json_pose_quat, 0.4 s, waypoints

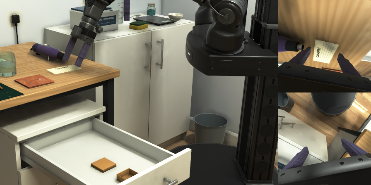R 436 -224 931, 0 0 -100, 0 100 0, 110. L 660 27 784, 38 31 -87, -62 78 0, 89. Camera 418 1739 1282, -2 -94 -35, -100 2 2
{"right": {"position": [0.436, -0.224, 0.931], "rotation": [0.001, 0.000, -1.000, 0.000], "gripper": 0.110}, "left": {"position": [0.660, 0.027, 0.784], "rotation": [0.241, -0.318, 0.913, 0.086], "gripper": 0.089}}

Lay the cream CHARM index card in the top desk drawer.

{"left": {"position": [0.662, 0.027, 0.764], "rotation": [0.246, -0.318, 0.912, 0.086]}}
